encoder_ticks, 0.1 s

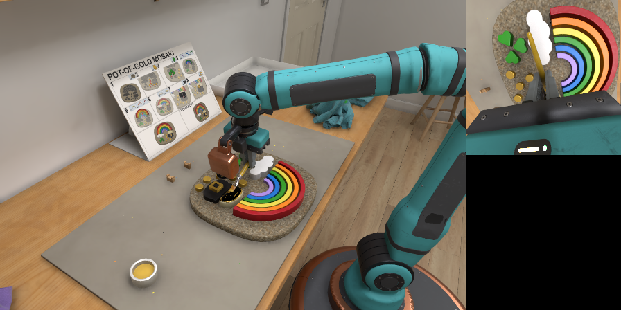R joints -41 -14 118 -12 82 -62, 413 242 102, 6 -22 -97, -96 -26 0, 10. Camera -124 783 645, 61 -55 -57, -65 -76 2
1585,1892,3386,1911,2981,1339,10

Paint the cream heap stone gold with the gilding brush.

1577,1895,3385,1906,2984,1348,6
